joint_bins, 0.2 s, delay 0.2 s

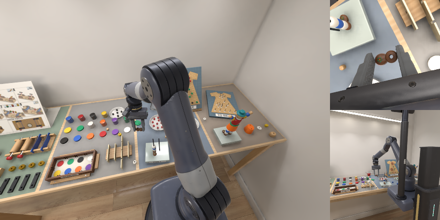R joints -22 42 79 10 78 32, 435 195 109, -37 3 -93, 22 97 -6, 39. Torso joints 476. Base. Camera 18 138 700, 66 -14 -74, -21 -98 0

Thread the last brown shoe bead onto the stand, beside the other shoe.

135 105 146 138 117 162 69 128 128 128 128
